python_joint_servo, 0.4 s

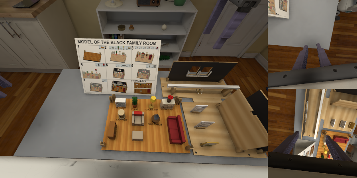R joints 111 35 -97 63 -77 103 -62, 562 -282 331, -1 0 -100, -100 0 1, 94. L joints 111 87 -88 118 102 -109 -43, 330 410 286, 0 0 -100, -97 -23 0, 30. Torso joints 384. Base. Head 2 54. Camera 143 2 563, 59 2 -81, 3 -100 0
right.servo_j([1.936, 0.615, -1.690, 1.101, -1.341, 1.794, -1.081])
right.gripper.move(0.094)
left.servo_j([1.938, 1.519, -1.542, 2.067, 1.784, -1.904, -0.751])
left.gripper.move(0.030)
torso.move(0.384)
base.move(0.000, 0.000, 0.000)
head.move(0.033, 0.944)

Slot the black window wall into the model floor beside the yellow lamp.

right.servo_j([1.777, 0.605, -1.720, 0.890, -1.417, 1.651, -1.287])
right.gripper.move(0.020)
